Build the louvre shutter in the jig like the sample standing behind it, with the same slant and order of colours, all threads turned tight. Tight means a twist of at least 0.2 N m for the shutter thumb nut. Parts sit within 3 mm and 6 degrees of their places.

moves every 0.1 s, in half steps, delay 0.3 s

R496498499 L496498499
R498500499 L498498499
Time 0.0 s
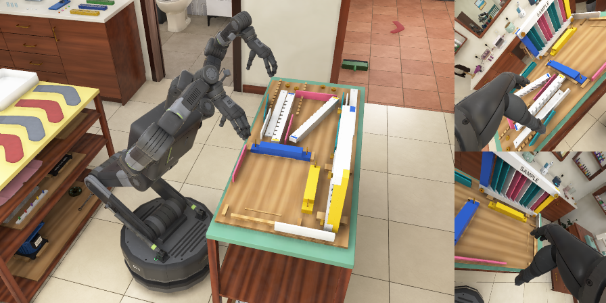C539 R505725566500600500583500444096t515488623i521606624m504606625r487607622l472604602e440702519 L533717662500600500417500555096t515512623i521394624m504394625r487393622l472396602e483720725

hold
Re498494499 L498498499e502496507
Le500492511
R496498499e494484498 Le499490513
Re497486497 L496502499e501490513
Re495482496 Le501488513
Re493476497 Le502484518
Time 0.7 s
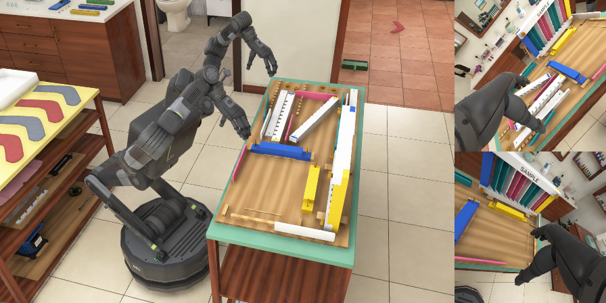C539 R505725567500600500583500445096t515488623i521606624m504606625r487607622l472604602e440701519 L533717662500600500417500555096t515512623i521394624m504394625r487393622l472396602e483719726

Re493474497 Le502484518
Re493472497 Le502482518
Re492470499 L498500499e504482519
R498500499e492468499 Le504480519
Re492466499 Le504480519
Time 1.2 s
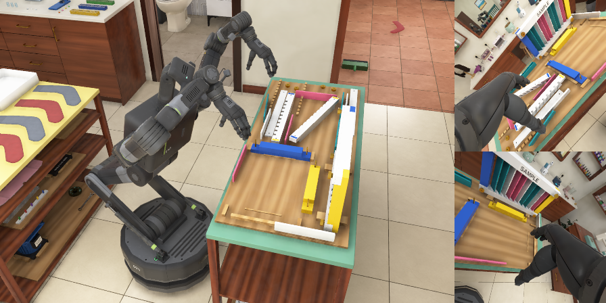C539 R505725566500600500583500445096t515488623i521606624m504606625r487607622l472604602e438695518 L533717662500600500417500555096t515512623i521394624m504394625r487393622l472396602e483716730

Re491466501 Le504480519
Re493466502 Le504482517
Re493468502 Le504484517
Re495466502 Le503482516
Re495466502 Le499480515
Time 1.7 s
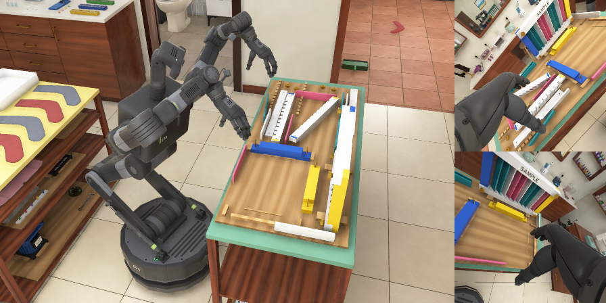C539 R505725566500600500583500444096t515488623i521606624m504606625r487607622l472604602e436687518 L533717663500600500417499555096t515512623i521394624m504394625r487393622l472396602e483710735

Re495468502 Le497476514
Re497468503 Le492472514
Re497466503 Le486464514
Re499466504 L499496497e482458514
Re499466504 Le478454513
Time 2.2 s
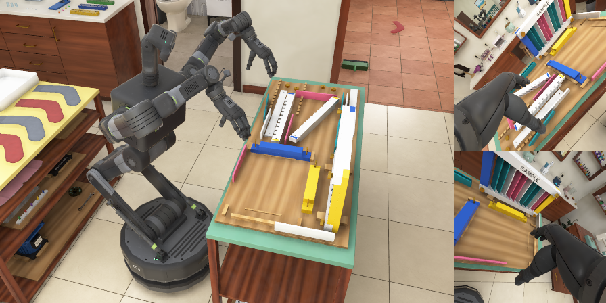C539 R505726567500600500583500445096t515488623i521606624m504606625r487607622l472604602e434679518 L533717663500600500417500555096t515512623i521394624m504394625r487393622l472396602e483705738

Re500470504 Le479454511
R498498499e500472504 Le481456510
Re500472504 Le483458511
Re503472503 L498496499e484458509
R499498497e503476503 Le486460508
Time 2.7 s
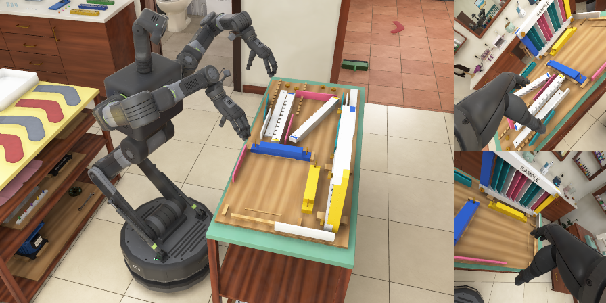C539 R505726567500600500583500444096t515488623i521606624m504606625r487607622l472604602e434671519 L533717663500600500417500555096t515512623i521394624m504394625r487393622l472396602e480695742

Re503478503 Le489466507
R499498497e503484503 L499498497e492472503
Re503486503 Le494476504
hold
Re501490503 Le495484502
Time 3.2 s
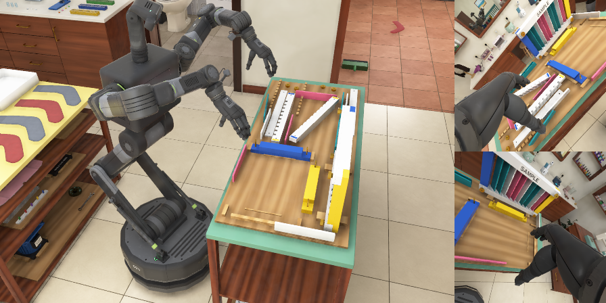C539 R505725567500600500583500445096t515488623i521606624m504606625r487607622l472604602e434665519 L533717663500600500417500555096t515512623i521394624m504394625r487393622l472396602e477686743

R498498499 L499496497
hold
hold
hold
hold
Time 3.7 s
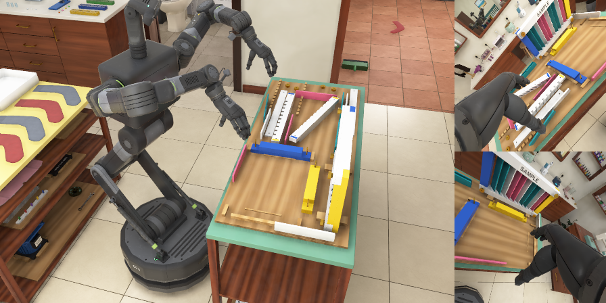C539 R505725567500600500583500445096t515488623i521606624m504606625r487607622l472604602e434662520 L533717663500600500417500555096t515512623i521394624m504394625r487393622l472396602e476681744

L501498498
L510502495500498500500
L525512490500494500500
L545524483500488500500
L562538477502484501500
L573548470502480501500
L576558463500476500500
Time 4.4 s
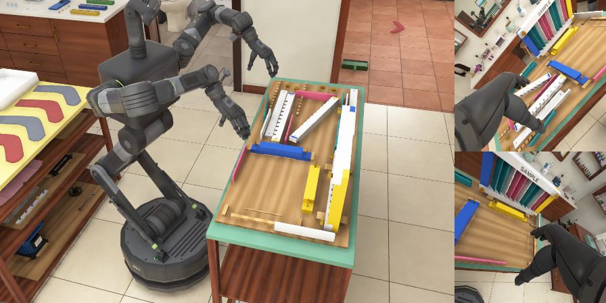C539 R504725567500600500583500445096t515488623i521606624m504606625r487607622l472604602e434662520 L535718662500600500416500554096t515512623i521394624m504394625r487393622l472396602e478682743

L574566457501474498500e582576452
L566570455501472498500e574570447
L556568455499474497500e560564444
L544562457499476497500e547562449
L530552466501482498500
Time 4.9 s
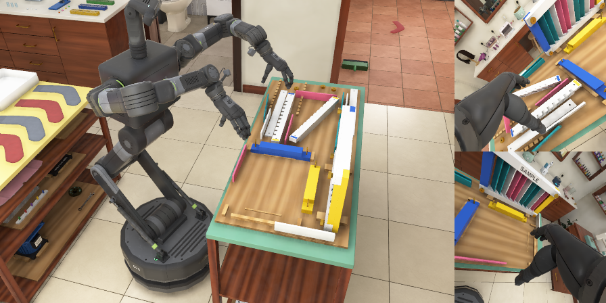C539 R505725567500600500583500444096t515488623i521606624m504606625r487607622l472604602e434662520 L553731655499600500408499538096t515512623i521394624m504394625r487393622l472396602e497696734

L519534477501488498500
L509514488499494497500
hold
L496496499
hold
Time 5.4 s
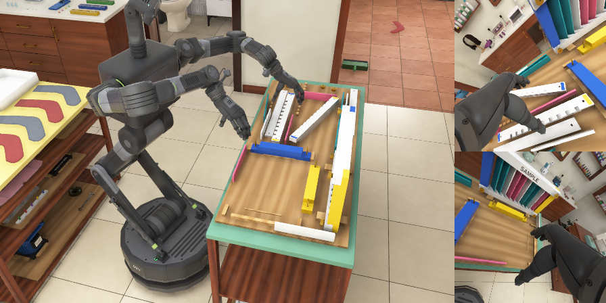C539 R505725566500600500583500445096t515488623i521606624m504606625r487607622l472604602e434662520 L564746646499600500402499521096t515512623i521394624m504394625r487393622l472396602e508710723

hold
hold
hold
L496496499
L496494499
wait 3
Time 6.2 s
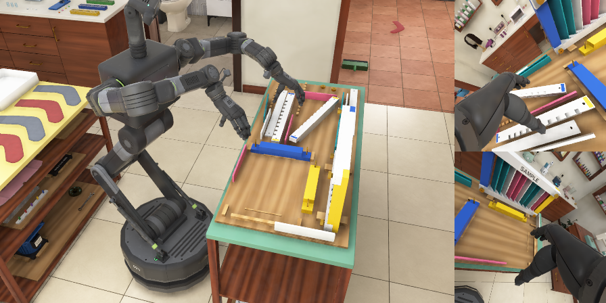C539 R505725567500600500583500445096t515488623i521606624m504606625r487607622l472604602e434662520 L564746645500600499402500520096t515512623i521394624m504394625r487393622l472396602e508710722

hold
R497500503504502500500
R495504513515504501500
R491510522525506501500e496514488
R489512534538510502500e495518485
R489512547550514504500e493524480
R487510557562518506500e491530477
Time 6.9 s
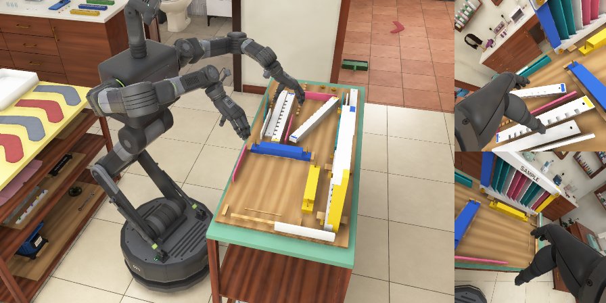C539 R505726568499600504582503444096t515488623i521606624m504606625r487607622l472604602e434663519 L564746645500600499402500520096t515512623i521394624m504394625r487393622l472396602e508710722

R486502565572524508500e488536474
R486488570581530512500e483540470
R491474569591536515500e479546466
R497454565602544519500e477556466
R503434555610550525500e469558463
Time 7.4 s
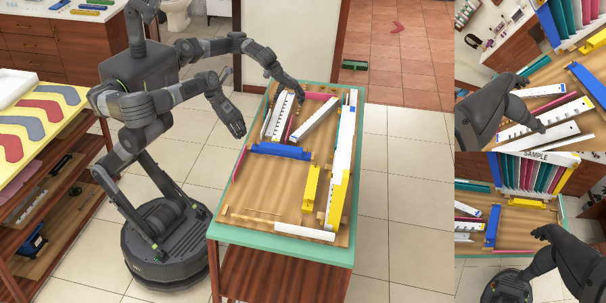C539 R502728582499588547574533441096t515488623i521606624m504606625r487607622l472604602e432669514 L564746645500600499402500520096t515512623i521394624m504394625r487393622l472396602e508710722

R510416536616554531500e465560463
R522402509623558538500e461560466
R533394474629562544500e455568466
R544396435633566548500e453568472
R550404395640568553500e446568473
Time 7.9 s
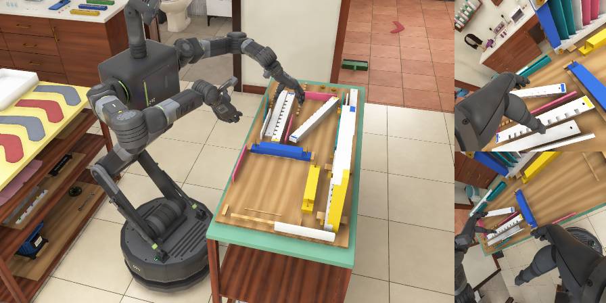C539 R503713599519522596543586472096t515488623i521606624m504606625r487607622l472604602e426682506 L564746645500600499402500520096t515512623i521394624m504394625r487393622l472396602e508710722

R553424355644568555500e441566475
R547456321648566556500
R535488295648566554500
R517524280647568552500
R496558274645570546500
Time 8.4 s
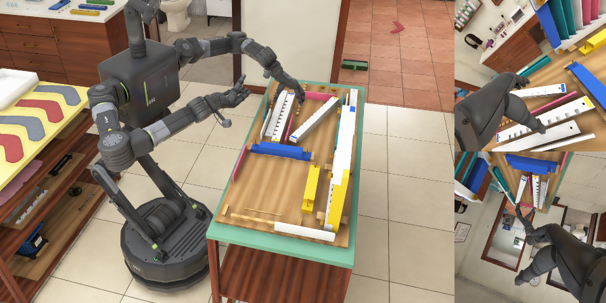C539 R517687579573450546514577562096t515488623i521606624m504606625r487607622l472604602e413697499 L564746645500600499402500520096t515512623i521394624m504394625r487393622l472396602e508710722

R472588282643572541500
R446606293639574533500
R421612314629576527500
R403610339618576521500
R391598371606572519500
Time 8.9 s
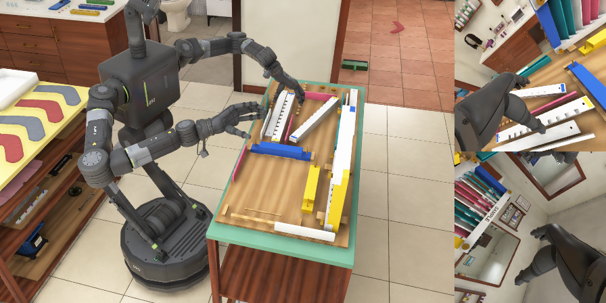C539 R520697522586495448550481584096t515488623i521606624m504606625r487607622l472604602e396710495 L564746645500600499402500520096t515512623i521394624m504394625r487393622l472396602e508710722

R386586399595570515500
R383576424584566515500e447498505 L497498501
R389566449574562513500e450504507
R391558467567556515500e452500508
R399548483559552514500e461494507
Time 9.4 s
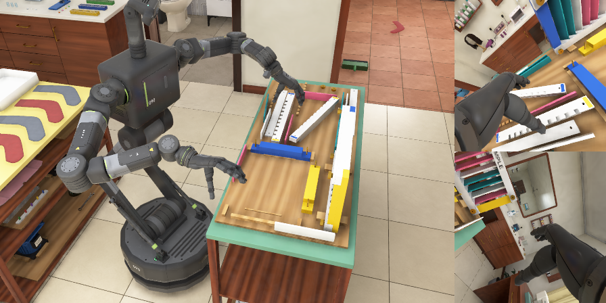C539 R496726485541570442585448496096t515488623i521606624m504606625r487607622l472604602e379714496 L564746645500600499402500520096t515512623i521394624m504394625r487393622l472396602e508710722

R409538491550546515500e468492505
R421530500542540514500e473492505
R432522504534532513500e477494504
R446516507526526510500e481494504
R457510505521520508500e486496503
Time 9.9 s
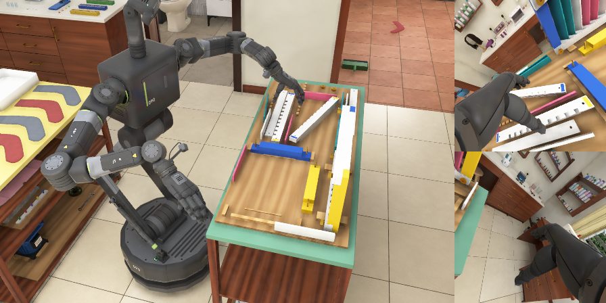C539 R469741478511597478573477435096t515488623i521606624m504606625r487607622l472604602e367713498 L564746645500600499402500520096t515512623i521394624m504394625r487393622l472396602e508710722

R471506504515514506500
R482502502507508505500
hold
hold
R500498500500500500500
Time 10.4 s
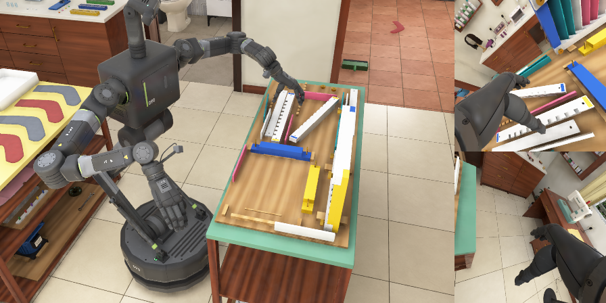C539 R455745480501600499558498418096t515488623i521606624m504606625r487607622l472604602e362712499 L563746645500600499402500520096t515512623i521394624m504394625r487393622l472396602e508710722

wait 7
Rr500498500
Ri501500500m501500500r500475500l501490505
Ri502500500m502500500r501445484l504460505
Ri502500500r502441459l507438483
Rr502462446l506448457
Rr502487462l503475456
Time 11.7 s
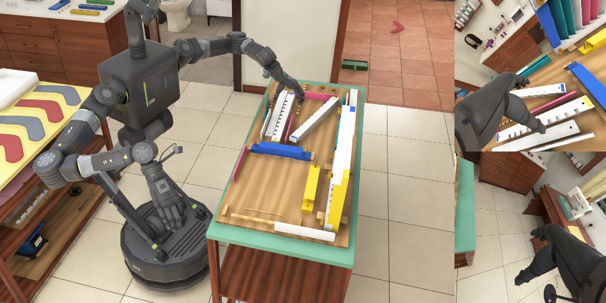C539 R454746480500600499556500417096t515488623i521606624m504606625r487600622l472602603e362712499 L564746645500600499402500520096t515512623i521394624m504394625r487393622l472396602e508710722

Rl500497473
Rr500500496l500500493
R503498503t500503501i501494501m500497500l500501496
R518498513500496500500t500509501i501488501m500491500
R539502526500492500500t500511501i500486501m500488500
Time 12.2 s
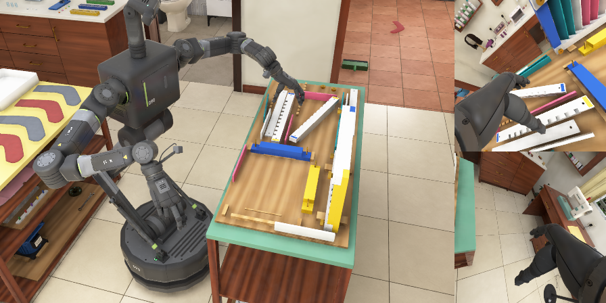C539 R454746480500600499556500417096t515488623i523606624m506606625r490540568l478538563e362712499 L564746645500600499402500520096t515512623i521394624m504394625r487393622l472396602e508710722

R565504542500488500500t500512500i500488500m500488500
R585508553502488501500t500512500i500489500m500488500l501500500
R594508561500486500500t500511500i500496500m501489500
R597508565500484500500t500507500i500496500m501495500
R596510564500482500500t500501500i500499500m501500500
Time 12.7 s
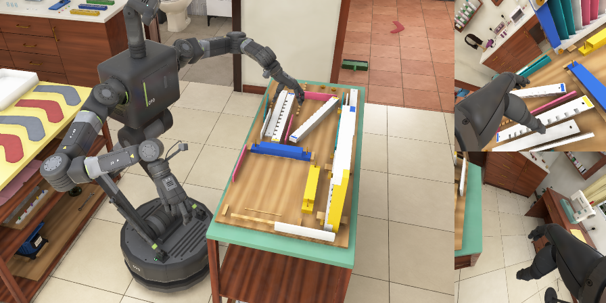C539 R461746485500600499560500420078t515499624i524590626m506594625r490540566l478539560e369715498 L563746645500600499402500520096t515512623i521394624m504394625r487393622l472396602e508710722

R596512564500482500500t500506500i500496500m500498500r500500499l500500499
R596512562500484500500t500501500i500499500l500500499e595516519
R596512562501484498500t500506500i500498500m499497500e594510523
R596514562501484498500t500499500i500501500l500500501 L498498499
R594516563501484498500r500500501
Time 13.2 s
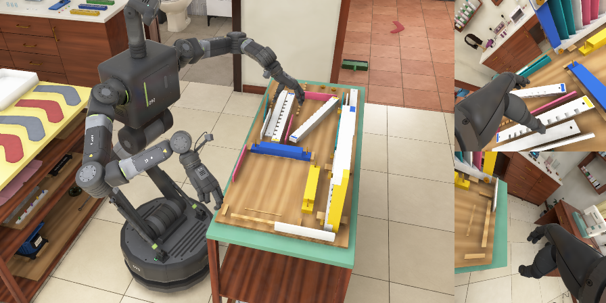C539 R485749500499600500571500429060t515509624i524583626m507586625r490540566l479539560e395724499 L564746645500600499402500520096t515512623i521394624m504394625r487393622l472396602e508710722

R594518563499484497500
R592518561498484499500
R592520561500484500500t500499500
R592520561501484498500
R592522561501484498500e574494554
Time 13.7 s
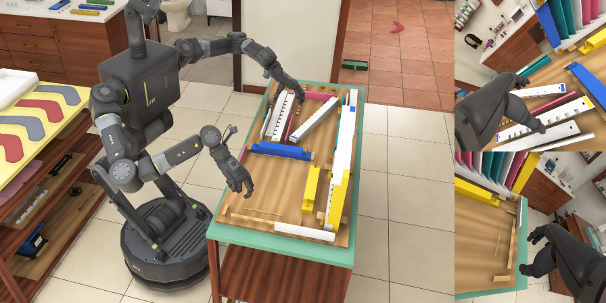C539 R510753516500600500580500440057t515511624i524583626m506583625r490540566l478539560e418727507 L564746645500600499402500520096t515512623i521394624m504394625r487393622l472396602e508710722

R592524563501484498500e574490558
R591524560499484497500e573488566
R591526560501484498500e570488574
R586524556501484498500
R577524551501486498500
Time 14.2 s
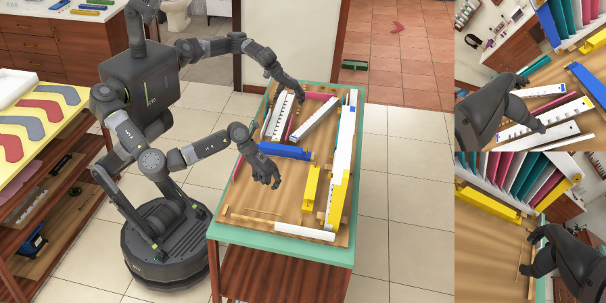C539 R534759532499600500587501451058t515511624i524583626m506583625r490540567l478539560e438726520 L564746645500600499402500520096t515512623i521394624m504394625r487393622l472396602e508710722

R560518540499490497500e549474563
R539510526499494497500e533472542
R517502511e516482519
hold
hold
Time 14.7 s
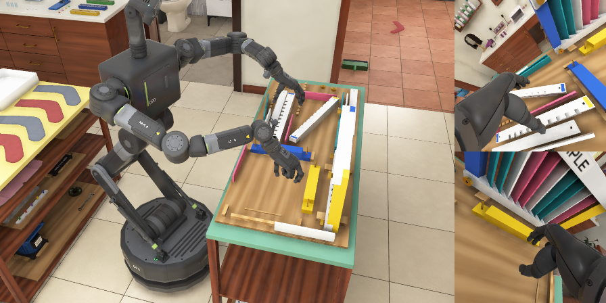C539 R555765545499600500593501463058t515511624i524583626m506583625r490540567l478539560e454722538 L564746645500600499402500520096t515512623i521394624m504394625r487393622l472396602e508710722

hold
R498498499
hold
B501500501
B510499507
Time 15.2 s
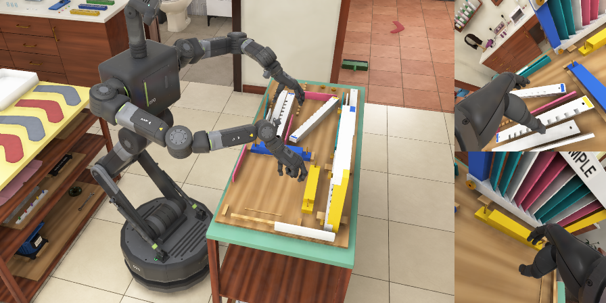C539 R557766547500600500593500464058t515511624i524583626m506583625r490540567l478539560e456720540 L564746645500600499402500520096t515512623i521394624m504394625r487393622l472396602e508710722

B523499517
B535499525
B539499528
B536498525
B524499517
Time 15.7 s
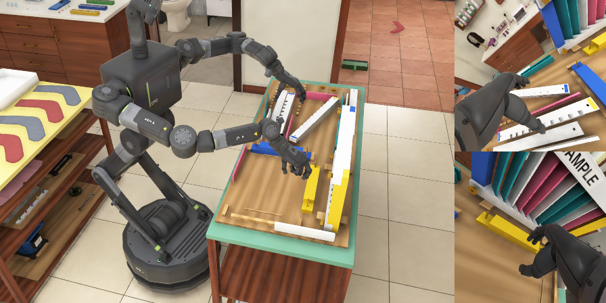C539 R563765548500600500594499467058t515511624i524583626m506583625r490540567l478539560e462720539 L567745647501600499401501517096t515512623i521394624m504394625r487393622l472396602e510710722

hold
hold
hold
hold
hold
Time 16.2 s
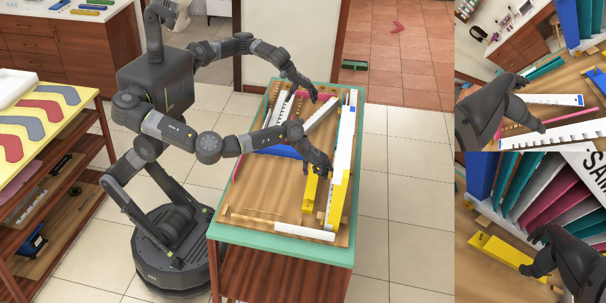C539 R581767550499600500596501473058t515511624i524583626m506583625r490540567l478539560e480720534 L578746648500600500401500511096t515512623i521394624m504394625r487393622l472396602e514710721

hold
hold
hold
hold
hold
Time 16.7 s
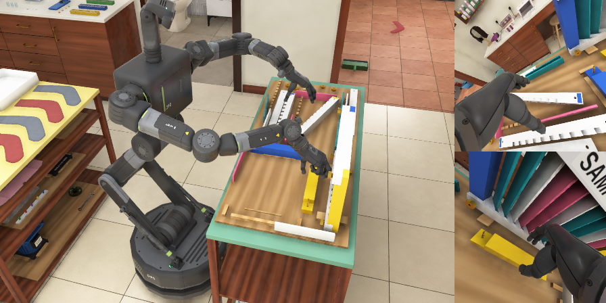C539 R580766550499600500596500472058t515511624i524583626m506583625r490540567l478539560e479720535 L577746648500600499401500511096t515512623i521394624m504394625r487393622l472396602e514710720

hold
R499518497e500502504
R497538497e499504502
R495554496e499506504
R497554497e499506508
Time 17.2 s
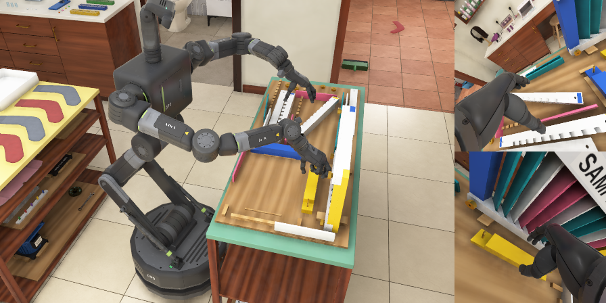C539 R579766550500600500596500473058t515511624i524583626m506583625r490540567l478539560e479720534 L577746649500600499401500511096t515512623i521394624m504394625r487393622l472396602e514710720

R496546499e503502510
R497536501e503498510
R498518499
hold
hold
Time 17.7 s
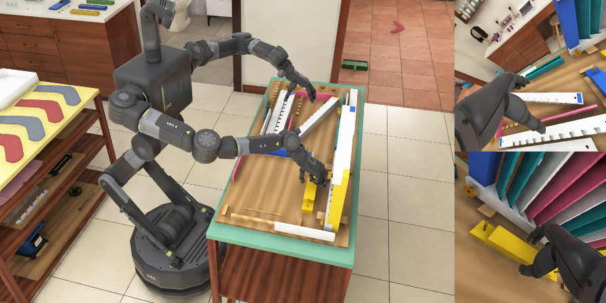C539 R579779550500600500596500473058t515511624i524583626m506583625r490540567l478539560e479721535 L577746649500600499401500511096t515512623i521394624m504394625r487393622l472396602e514710720

R496496499
hold
hold
hold
hold
hold
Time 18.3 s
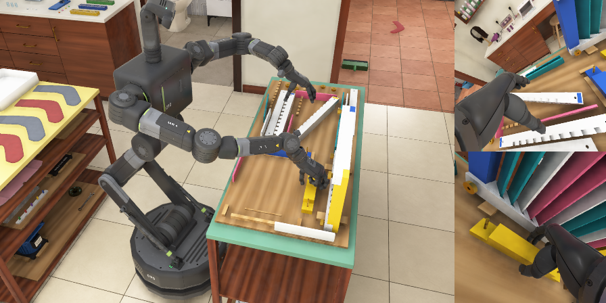C539 R579781550500600500596500473058t515511624i524583626m506583625r490540567l478539560e480721536 L577746649500600499401500511096t515512623i521394624m504394625r487393622l472396602e514710720

R496496499
R494496498
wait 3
Rt500503500i500497500m500497500
Rt500508500i500492500m500492500
Rt500512500i500488500m500488500
Rt500511500i500488500m500488500
Rt500509500i500494500m500495500
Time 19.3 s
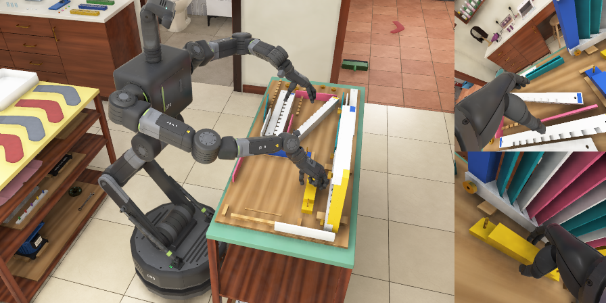C539 R579780549500600500596500473057t515511624i524583626m506582625r490540567l478539560e479721535 L577746649500600499401500511096t515512623i521394624m504394625r487393622l472396602e514710720

Rt500503499i500497499m500498499r500500499l501500499
Rt501517496i499492498m500492497r500500497l501500498
R498498499t503529491i498485496m500486495l501500497
R498494499t503533489i498483495m500484494r500500497
R498478499t503534489i498481495m499482494r500500497l501500497
R498458499r500500497
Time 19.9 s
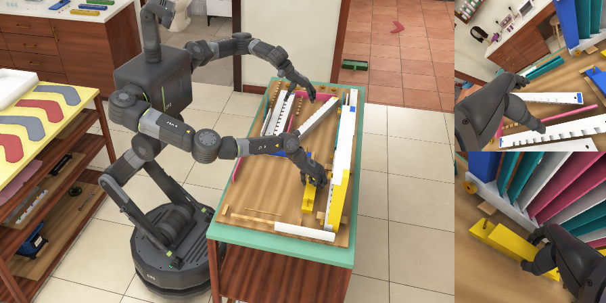C539 R579780549500600500596500473035t515521624i524571625m506572625r490540565l479539559e479721535 L577746649500600499401500511096t515512623i521394624m504394625r487393622l472396602e514710720

R498444499i498482495r500500497l501500498e501468485
R496438499t503532489i498484495m500485494r500500497l500500498
R496436499t503530490i498485496m500486495l500500498
R493438497500498500500t503528491i498486496m500487495r500501497l500500498
R482446491500488500500t502527492l500501498
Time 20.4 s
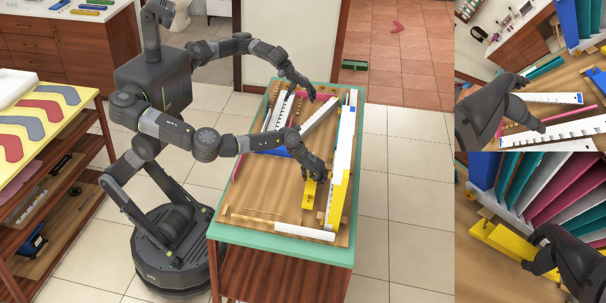C539 R579773550500600500596500473034t515521624i524570625m505570625r490540561l479539555e480718533 L577746649500600499401500511096t515512623i521394624m504394625r487393622l472396602e514710720

R469454480500476500500t502526493i499487497m500488496
R459468472500466500500r500501499l500501499
R456480470500462500500l500501499
R454488470502460501500
R454488470502460501500t502525493r499501499l500501499e460500446
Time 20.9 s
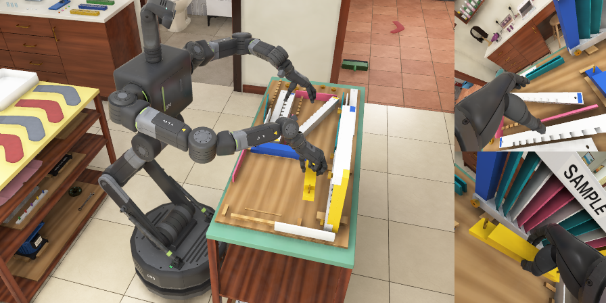C539 R575760547500600499599500483034t515521624i524570625m506570625r490541557l479540552e477712526 L577746649500600499401500511096t515512623i521394624m504394625r487393622l472396602e514710720

R456488470500460500500e461498451
R454488470500460500500e463498456
R454490470500460500500
R454490470500462500500t502527493r500501500
R454494470500462500500
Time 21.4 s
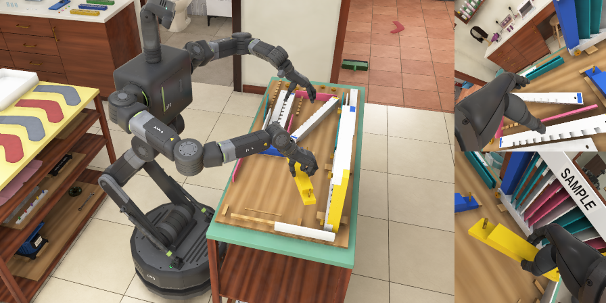C539 R565758540500600499598500517034t515521624i524570625m506570625r490542556l478542551e467712511 L577746649500600499401500511096t515512623i521394624m504394625r487393622l472396602e514710720

R454494470502460501500
R454496470502460501500
R454498470500460500500t502526493
R454502470500460500500
R454502470500460500500
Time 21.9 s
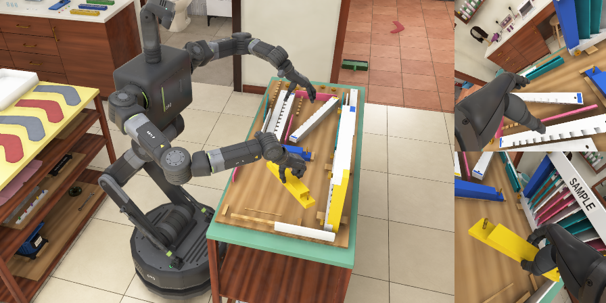C539 R554757532500600500587500549034t515521625i524570625m506571625r490543556l478542551e459714502 L577746649500600499401500511096t515512623i521394624m504394625r487393622l472396602e514710720

R454502468500460500500
R454504470500460500500
R454508470500462500500t502525493i498488497
R454506470500462500500
R454506470500460500500
